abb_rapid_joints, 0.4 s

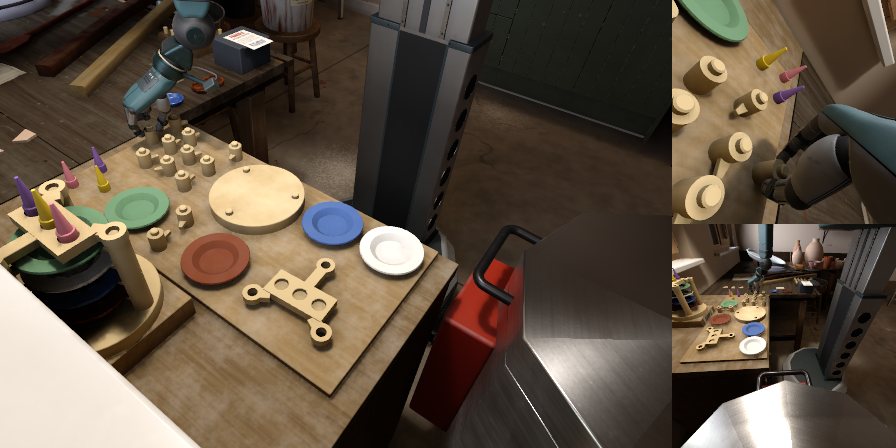R joints 38 84 91 -35 -27, 479 -327 765, -8 -28 -96, 96 -29 0, 12, tips 15 28 124, 15 66 125, 6 44 71. Torso joints 835. Camera 912 448 1294, -60 -40 -70, -60 80 5
MoveAbsJ [37.8,83.8,91.3,-35.4,-26.9], vmax, fine, tool0;
g_MoveTo 11.6;
Set_thumb [15.2,28.2,124.4];
Set_index [15.0,66.0,125.3];
Set_middle [6.3,43.6,70.8];
Set_torso [835.0];

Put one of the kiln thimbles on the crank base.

MoveAbsJ [36.8,85.3,92.6,-43.0,-40.6], vmax, fine, tool0;
g_MoveTo 0.0;
Set_thumb [15.1,31.0,123.9];
Set_index [15.2,63.5,124.7];
Set_middle [6.2,43.5,70.9];
